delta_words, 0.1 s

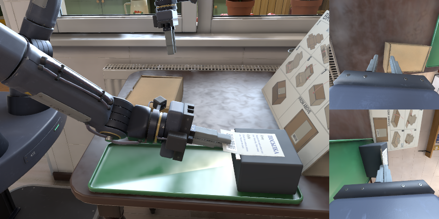R 110 323 449, 97 20 -11, 20 -98 -2, 0. L 16 259 867, 10 98 -19, -18 -17 -97, 34. Base. Camera 410, -1 48 88, 100 3 0

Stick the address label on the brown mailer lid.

R up 1 tipleft 1 close 1 L right 0 B500500500
